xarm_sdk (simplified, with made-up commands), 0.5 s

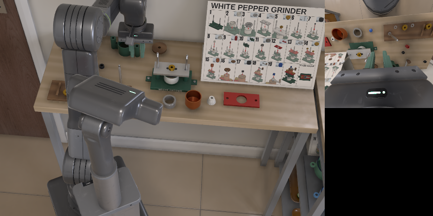R 400 -292 204, 0 -1 -100, 48 88 -1, 22. Base. Camera -630 86 1372, 54 -25 -80, -41 -91 1
arm.set_servo_cartesian([399.9, -292.2, 203.9, -179.5, 0.3, 151.4])
arm.set_gripper_position(173)
base.move(0.0, 0.0, 0.0)

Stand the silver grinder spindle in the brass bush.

arm.set_servo_cartesian([401.4, -226.3, 198.1, -179.8, -0.1, 150.1])
base.move(-0.1, 0.0, 0.0)
